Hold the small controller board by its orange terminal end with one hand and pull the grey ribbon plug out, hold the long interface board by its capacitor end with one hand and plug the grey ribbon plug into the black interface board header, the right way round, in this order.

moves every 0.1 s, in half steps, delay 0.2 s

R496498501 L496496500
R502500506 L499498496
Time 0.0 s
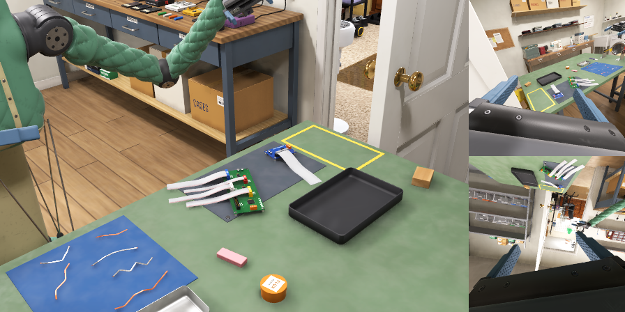C530 R413588426578516560439537570110e296671438 L511591615525508404411541480110e425675722

R509502512497500499500 L500502489
R521508526494500500500 L502508478502504499500
R536514542492500501500 L503514464504506500500
R553522558487500501500 L508522450505508502500
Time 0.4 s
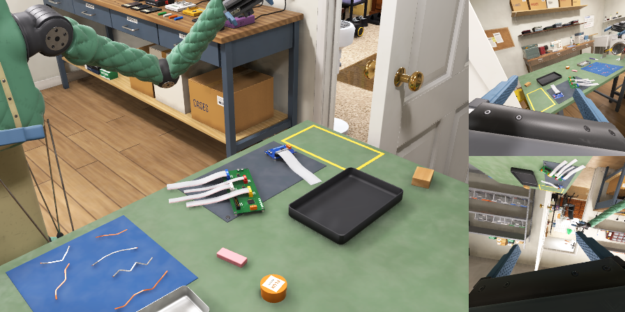C530 R415590429578517560439538569110e297671439 L512593613524508403411542481110e426674722

R566526573481500501500e543504517 L510530434505512502500
R573530581477498503500e550500519 L513536426508516503500
R576532582475498503500e552494516 L515540419510518504500
R574532583473498502500e551488514 L514542417512522504500
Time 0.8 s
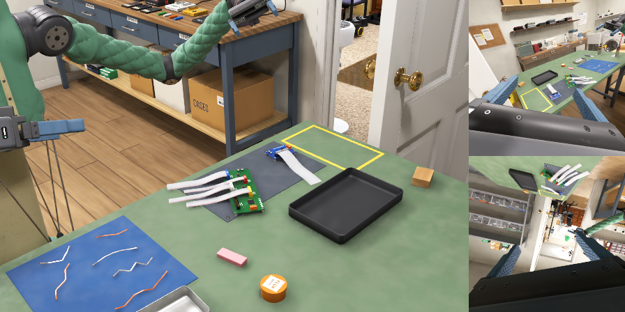C530 R430596443577526558438546563110e305672441 L515600599515513402409540491110e432669721

R574534583469498504500e553482513 L513544415514526503500
R573534581467496504500e556474512 L512544418515528505500
R570532578465494505500e558470509 L512544422515528505500e568410475
R560530569468494506497e554470511 L510540434515526505493e565392485
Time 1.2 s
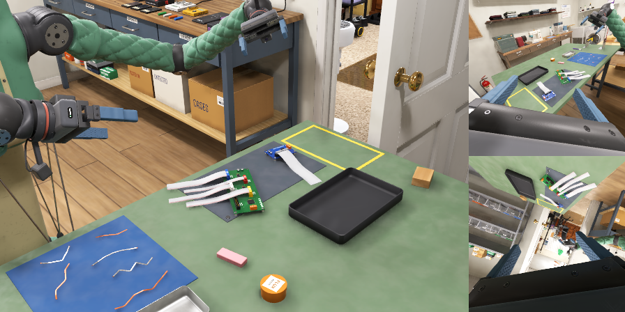C530 R445603459576538553435555552110e312670443 L518609583499522402408538509110e441660718

R544520551474494506500 L507530454512522504500e552406484
R532514537480494504500 L504520468510516503500e541460467
R529512534482496503500 L503518469510516503500e538516440
R532516537482496503492 L504522466510516503495e538550418
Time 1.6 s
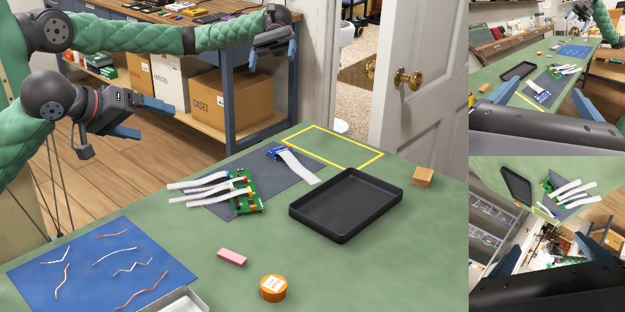C530 R458609473571553547430562535107e324663445 L521618570480531407410532530103e455639713

R539520543478492504500 L508528460512520502500e540572394
R543524549473490507500 L508532456512524504500e541578372
R547526554469490508492 L508536450515528505493e541576354
R554528560465486510500 L506544446517532506500e544556345
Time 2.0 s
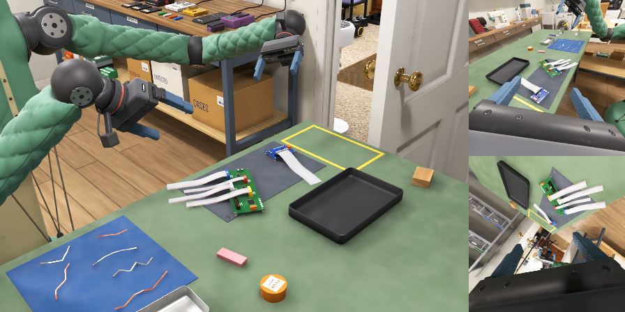C530 R465614480567561542427564523099e329659446 L523623563468537413414528543098e460647701

R562534568458482514491 L506552439520538507493e546528344
R566538575455478516500 L508560439523544508500
R567542577452474519490 L509566442525544507492
R567546577452472521500e598424562 L506570450523542508500e535472372
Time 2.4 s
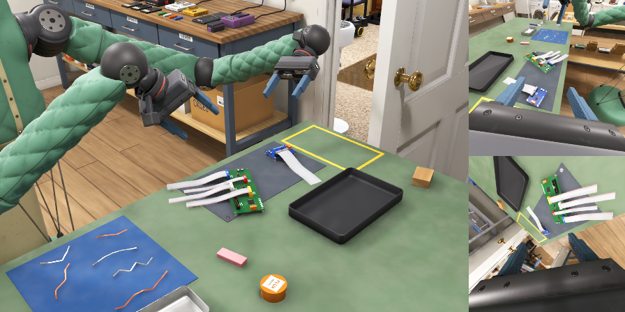C530 R481622496555579528419559493082e346644452 L526636549441546433431514571084e471657665

R566546575453470523489e602424578 L503570460520536507500e532458401
R566550573455468527500e601428591 L502560478514524503500e522460437
R562550570457466528486e600428604 L500548489506512500500e513472467
R560556571461466531500e598436620 L498536494e506484483
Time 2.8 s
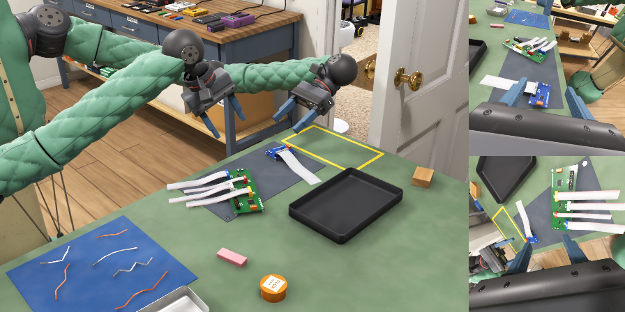C530 R496634511535593508417535457061e366628466 L527651540424550458451500587076e477650647

R555560562465468531496e589448632 L497522499e504492488
R547558552475476523500e572470622 L497510499
R537554539486486514500
R523544525496492506500
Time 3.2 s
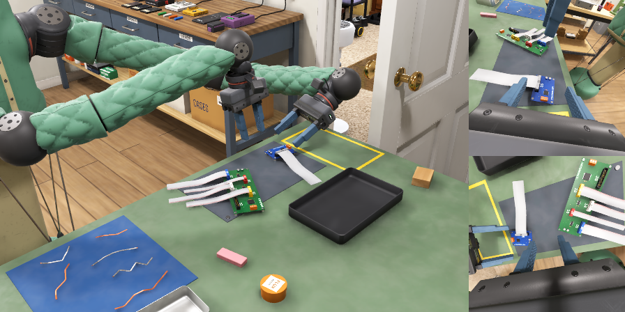C530 R509647524514598489425503434043e382616488 L528657540424550460453499588076e477648648

R512528515498498501500
R503512507499500498500 L496496500
hold
hold
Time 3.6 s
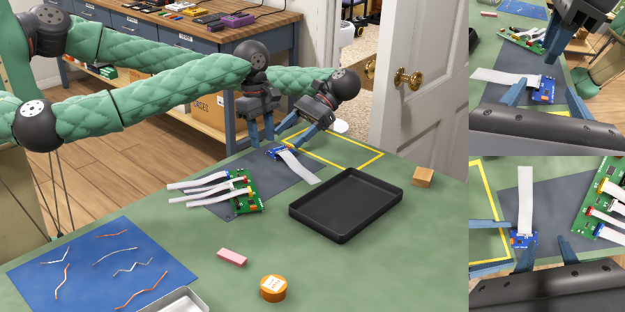C530 R513654528512598487427499432043e386617496 L528658539424551459453499588076e477648648

R498496501
L497496499
hold
hold
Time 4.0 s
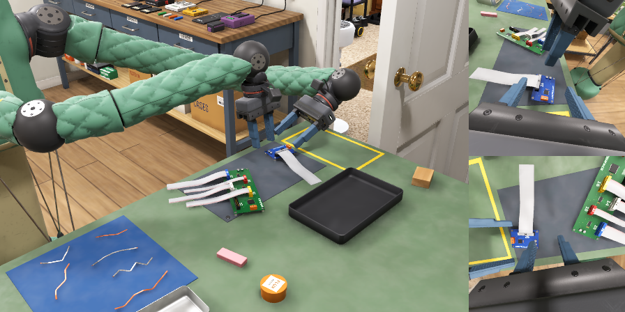C530 R513654529512598487427500431043e386617496 L528658539424551459453499588076e477648648

hold
L496494501
R494494500 L494492500
R492492501 L494492500
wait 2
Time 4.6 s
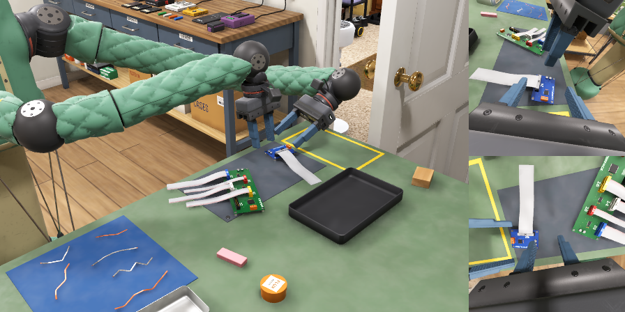C530 R512654528512598487427500432043e386617495 L527657539424551459453499588076e477648648

hold
L498502501
L497510499500500500489
L497520499499500503500
L497526499497500503484
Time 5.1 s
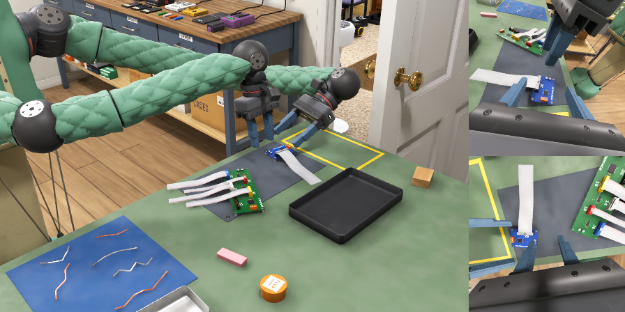C530 R512654528512598487427500432043e386617495 L527658539424551459453499588076e477648648

L498524501
L498516501
hold
hold
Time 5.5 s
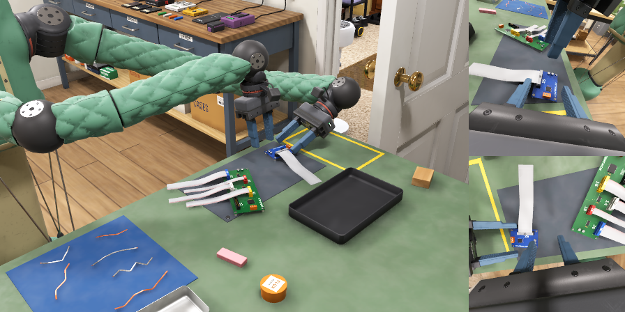C530 R512654528512598487427500432043e386617495 L527663539423549459453500588060e476651647

L496496501499500498460
L498496501500500500460
L498496501500500500490
L497496499500500500490
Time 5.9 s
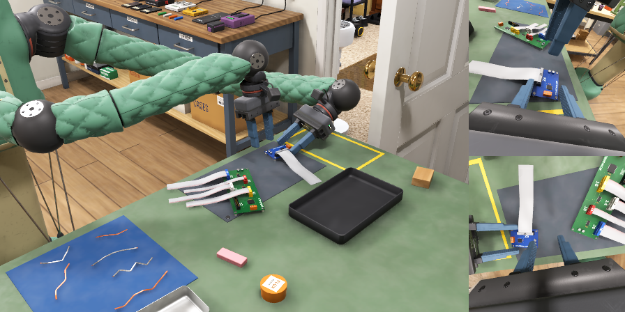C530 R512654528512598487427500432043e386617495 L527664539423549459453500588049e476651647

L496496500500500500490
hold
hold
hold
L498496501
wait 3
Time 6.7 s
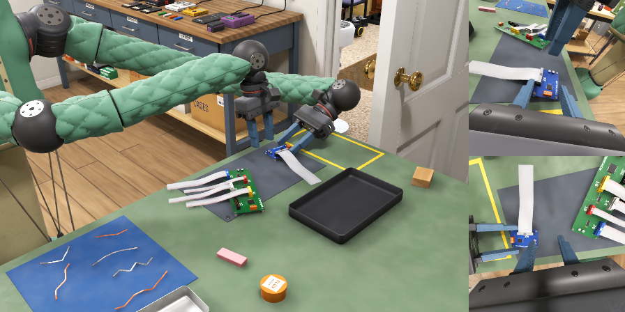C530 R512654528512598487427500432043e386617495 L527664539423548459453500588049e476651647

L493488499
L486482497499496498500
L470478490499484498500
L453480484500472500500
L445490481500466500500
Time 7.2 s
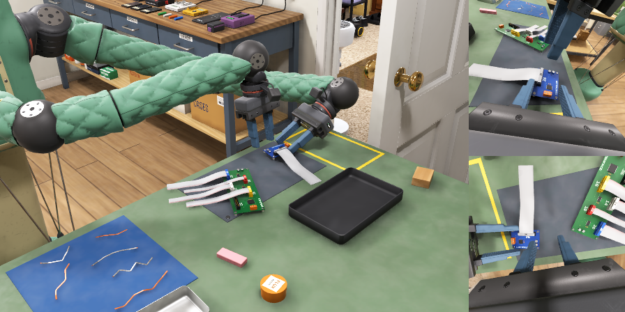C530 R512654528512598487427500431043e386617495 L525662538425549455449500586049e476651651

L445502481500468500500
L463512487498480501500
R497500499 L482516492498492501500
R499504498 L494512496e499506492
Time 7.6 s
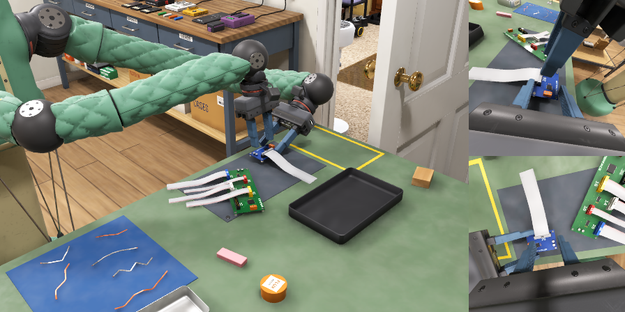C530 R512654528512598487427500432043e386617495 L515662535435550442433500574049e473654663

R500508500 L497508499
R499514503 L496506501
R498520501 L496508501
R498518501
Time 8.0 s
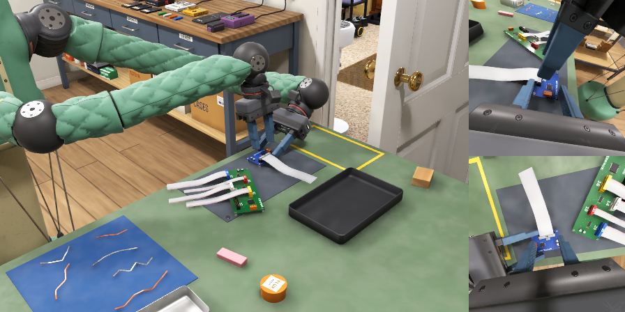C530 R513656528512598487427500431043e386618496 L514664534436548440432500573049e472655665

R498512501
hold
hold
hold
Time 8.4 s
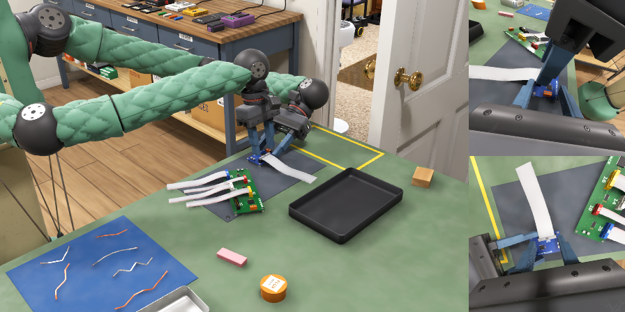C530 R513659528512598487427500431043e386620496 L514664534436548440432500573049e471655665

R496500500
R496504500
R497506499502498499500
R497504499
hold
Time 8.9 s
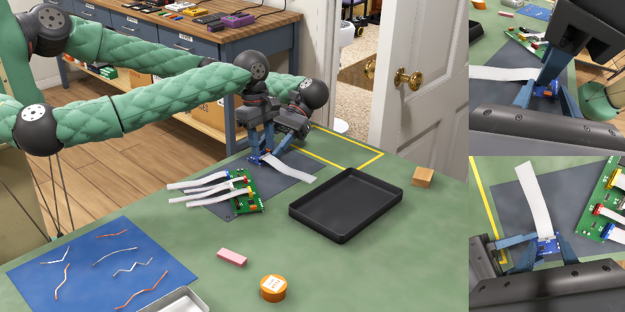C530 R513660528512598487427500431043e386620496 L514664534436548440432500573049e471655665

hold
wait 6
R496500501500502500500
R496504501498502501500
R496508501
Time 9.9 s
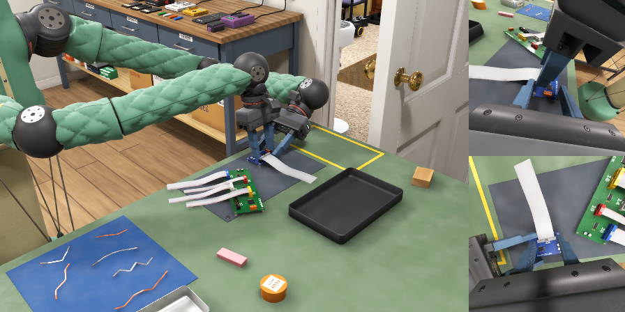C530 R513661528512599488428501431043e386621496 L514664534436548440432500573049e471655665

R498506501
hold
hold
R496498500499500498460
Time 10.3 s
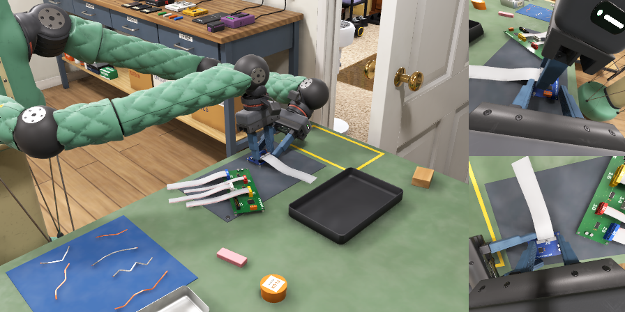C530 R513663528512598487427500432043e386621496 L514664534436548440432500573049e471655665

R496498500499500498460
R496498500500500500460
R498498501500500500490
R498498501500500500490
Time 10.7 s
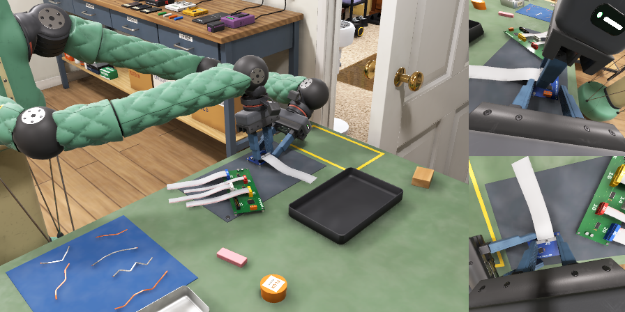C530 R513663528512598487427500432037e385622496 L514664534436548440432500573049e471655665

R498498501500500500490
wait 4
R498502501
R498504501
R497508499
R497510499
hold
R498510501
hold
